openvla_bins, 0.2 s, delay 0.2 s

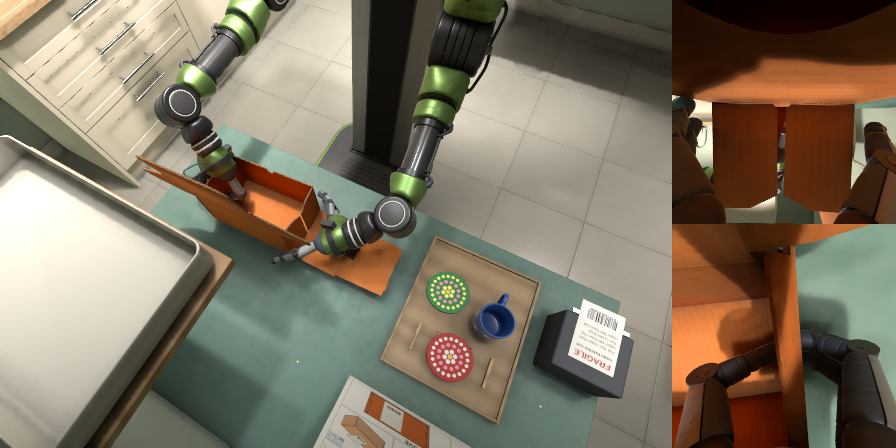R -270 -65 834, -9 61 79, -88 -43 23, 3, tips 0 -11 128, 12 9 129, -12 9 129. L -84 5 780, -72 -16 68, -54 75 -39, 126, tips 0 95 133, 12 -93 134, -12 -93 134. Base. Camera 753, -5 -40 -91

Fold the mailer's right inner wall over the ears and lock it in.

128 128 128 128 128 128 0 128 128 128 128 128 128 128 128 128 127 125 123 134 124 128 255 128 128 128 128 128 128 128 128 128 128 128 128
